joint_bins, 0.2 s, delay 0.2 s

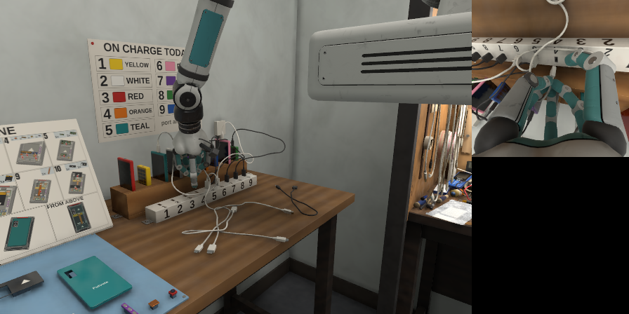R joints -4 58 95 -52 21 20, 666 -26 95, 26 -26 -93, 84 54 8, 1, tips 0 -5 144, 48 -16 147, 6 6 144, -5 10 147, -9 0 145. Torso joints 851. Base. Camera -31 560 354, 65 -72 -23, -74 -67 -1

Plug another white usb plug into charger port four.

128 128 128 128 128 128 0 128 128 128 128 128 128 128 128 128 128 128 128 128 128 128 128 128 128 128
